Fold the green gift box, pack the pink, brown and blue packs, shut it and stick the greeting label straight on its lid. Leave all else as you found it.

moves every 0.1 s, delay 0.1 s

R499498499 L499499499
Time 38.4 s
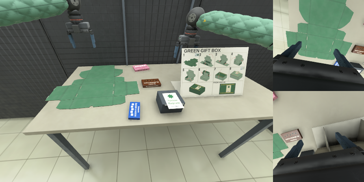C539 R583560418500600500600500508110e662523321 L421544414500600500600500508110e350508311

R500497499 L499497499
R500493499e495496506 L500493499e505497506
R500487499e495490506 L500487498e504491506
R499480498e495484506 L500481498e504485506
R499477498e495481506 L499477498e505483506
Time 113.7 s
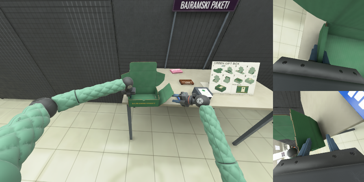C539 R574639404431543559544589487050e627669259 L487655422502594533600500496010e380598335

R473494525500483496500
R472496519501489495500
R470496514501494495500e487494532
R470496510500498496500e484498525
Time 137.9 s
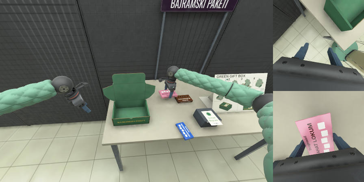C539 R570643416500600500484500599089e659582325 L423623359521596516562500422065e316570267

R472491444499502501500e505502494
R476483443499502500500e506498494
R479477444499502500500e506496495
R480475444499502500500e505497496
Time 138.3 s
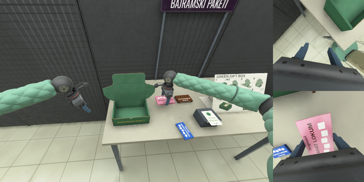C539 R560641396500600501487499599089e663583321 L423623359521596516562500422065e316570267

R476478451499502500500e498500503
R468482459500502500500e487503513
R455489475e473508527
R444496490e459513538
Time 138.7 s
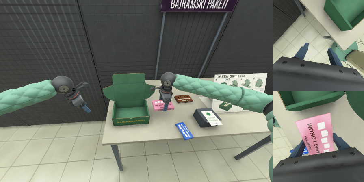C539 R548631373500600501490499599089e663582322 L423623359521596516562500422065e316570268

R437499497e449515543
R437500498e448514540
R438499497
R438498497
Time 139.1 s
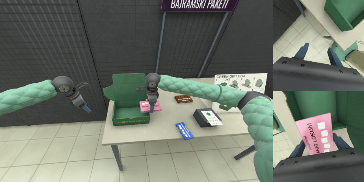C539 R524631370501600500490500600089e645587337 L423623359521597516562500422065e317570267

R444498498
R450499498
R466499499500500501500
R480499499
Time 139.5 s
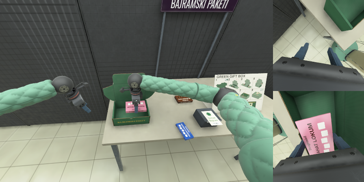C539 R500631369501600500490500600089e623591349 L423623359521596516562500422065e317570267

R491498499
hold
R501498499
hold
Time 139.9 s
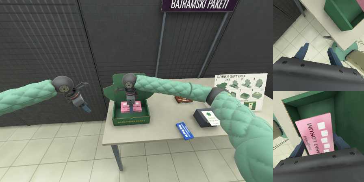C539 R494631369500600500490500600089e618592351 L424623359521596516562500422065e317570267

R501501499
R501518501
R500539503500499500500e498517495
R500547502e497520494
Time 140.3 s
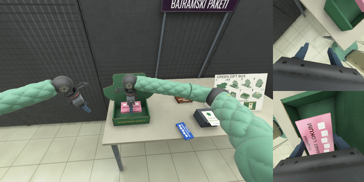C539 R494635370500600500490500600089e618593351 L424623359521596516562500422065e317570267

R501545501e497521493
R501532500e497516495
R501520498
R501507499
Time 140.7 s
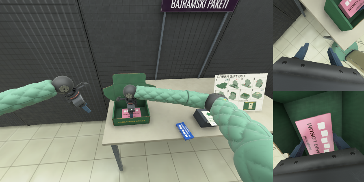C539 R494653370500600500489500599089e618601348 L424623359521596516562500422065e317570267

R501503499500500500516
R501501499
hold
hold
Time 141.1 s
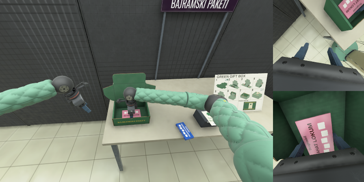C539 R493656370500600500489500599096e618602348 L423623359521596516562500422065e317570267

hold
hold
R501476499
R501454499
R502444498
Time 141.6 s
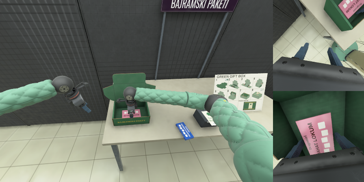C539 R494653370500600500489500599105e618601348 L423623359521596516562500422065e317570267

R506447497
R521459499
R538476501
R552490502e544489480
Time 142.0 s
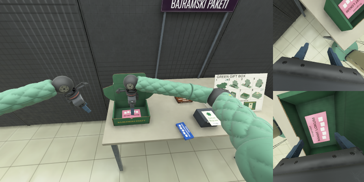C539 R495634370500600500489500599105e621592350 L424623359521596516562500422065e317570267

R560496501e549489474
R563498501e551490469
R562499502e549491467
R562498502
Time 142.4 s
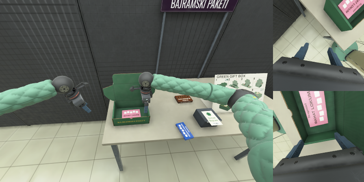C539 R520630371500600500489500599105e642587339 L423623359521596516562500422065e317570267

R562497504500502500495
R555488511501507503500
R550479519501513506500
R544472525502518508495
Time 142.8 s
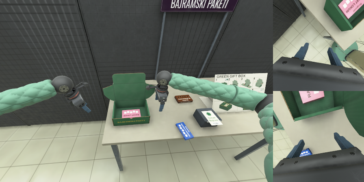C539 R545628374498600501494499600100e661581323 L423623359521596516562500422065e316570267

R542467530502521508500e523484476
R539466532502522509495e518485480
R539465532502522509500e516485482
R535469528502520508495
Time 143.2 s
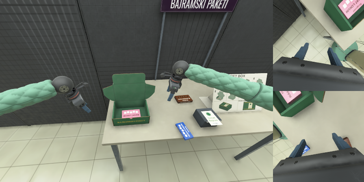C539 R562616387487599505523498597090e673575311 L423623359521596516562500422065e316570267

R530471525502517507500
R521480517501512505495
R514487510501507503500
R506494504501503502495
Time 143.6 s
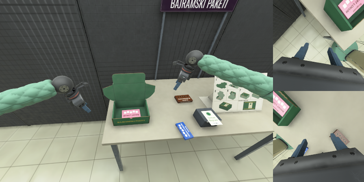C539 R575604397478597511546500589080e678570305 L423623359520597516562500422065e316570268

hold
R499499499500500500495
hold
R500499498500500500496
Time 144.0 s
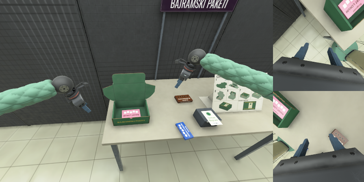C539 R577603399477597513549500587070e678570304 L423623359520597516562500422065e316570268

B494503500
R500498499 B483509501
B470515501
B459520501
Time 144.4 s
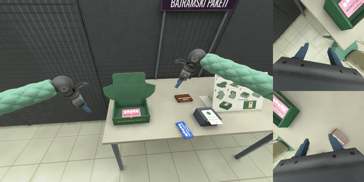C539 R576604398477597512549501587066e677570301 L423623359520597516562500422065e315570264

B450524501
B445527502
B442528502
B444527502
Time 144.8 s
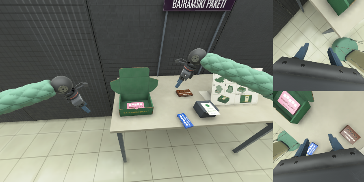C539 R576602398477597513549500587066e678570303 L423623358520596516562500422065e316570266

B448525502
B455523502
B464518501
B475512501
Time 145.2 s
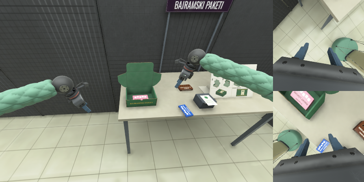C538 R577602399477597513549500587066e678570306 L423623360521596517562500422065e317570269

B488506501
hold
hold
hold
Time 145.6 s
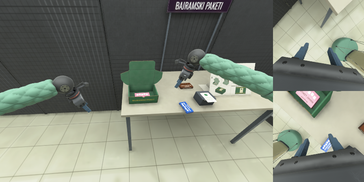C538 R577603400477597513549500587066e678570306 L423623361521596516562500422065e317570270

hold
hold
hold
hold
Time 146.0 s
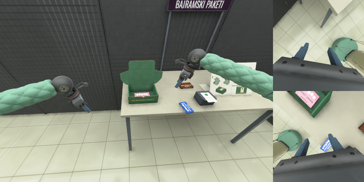C539 R576603398477597513549500587066e678570304 L423623359520597516562500422065e316570267

R500500500
hold
hold
R515505518500495498507
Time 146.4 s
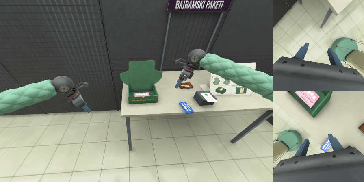C539 R576603399477597512549500587066e678570304 L423623359521597516562500422065e316570267

R530513538499490496514
R538518549499488495500
R537519548499488494507
R539519547499488494500
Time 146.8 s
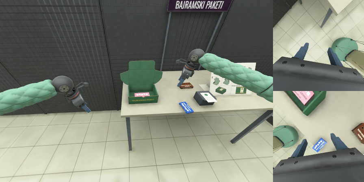C539 R586608412480598509538499592080e675572309 L423623360520597516562500422065e316570268

R539518546500488494506e480504526
R539517545500489494500e479503526
R539517546500489494506e476504528
R539519546500488494500e472504532
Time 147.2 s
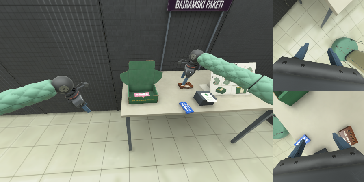C539 R602616431486599504522499598093e669573317 L423623359520597516562500422065e316570267

R539519545500488494500e470503533
R540518545500489494500e466503535
R540518545500489494500e462501537
R536515540500489495500
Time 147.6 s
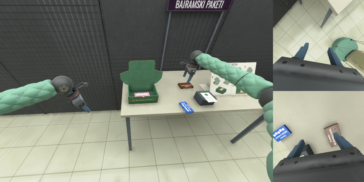C539 R619625451493600501505499600099e658574328 L423623359520597516562500422065e316570267

R532512534500491495500
R523508523500494496500
R514504514501496497500
R507500506
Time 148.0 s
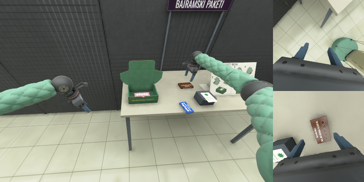C539 R632631465498600499492501600099e646573338 L423623359520597516562500422065e316570266

hold
hold
hold
hold
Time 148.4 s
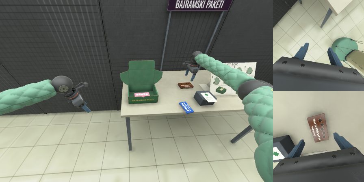C539 R634631467500600500490500600099e645573340 L423623359520597516562500422065e316570267

hold
R499498499
hold
R499498499
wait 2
R498524500500499500503
R497548501500498500500
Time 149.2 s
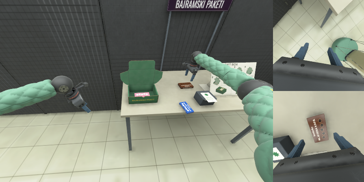C539 R633631467500600500490500600099e644573340 L423623359520597516562500422065e316570267

R498555501
R500542500500499500495e478517511
R500528499
R500513498501500500495
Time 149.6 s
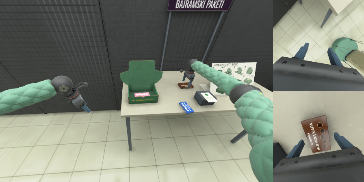C539 R632651468500600500488500599102e639581341 L423623359520597516562500422065e316570266

R499506498500500500495
R500504498
R499502499500500500495
hold
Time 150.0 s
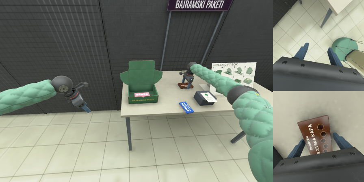C539 R632656468500600500488500599096e638583342 L423623359520596516562500422065e316570267

R499498499500500500495
R500498499500500500495
R500498499501500500495
R500498498501500500495
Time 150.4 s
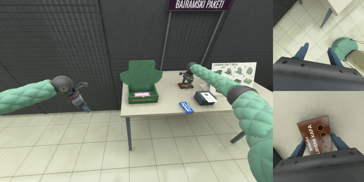C539 R632657468500600500488500599084e638583342 L423623359520597516562500422065e316570267

R500498498
hold
R499498499500500500495
hold
